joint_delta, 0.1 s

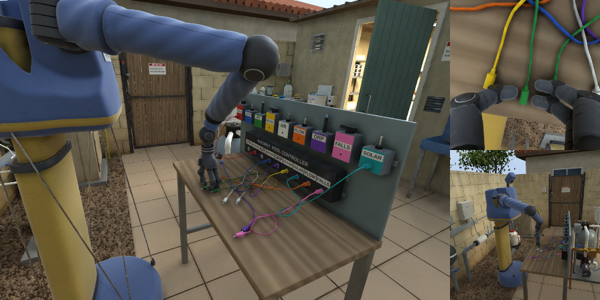R joints 83 28 -124 116 -60 -22 -112, 535 -113 10, 0 -3 -100, 29 -96 3, 26, tips 0 -24 159, 15 26 161, -15 23 160. Torso joints 867. Base. Camera 278 -1074 550, 31 89 -33, 94 -33 2

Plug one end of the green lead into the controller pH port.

R497504500496507503490494t500504500i500495499m500496500 B500500500
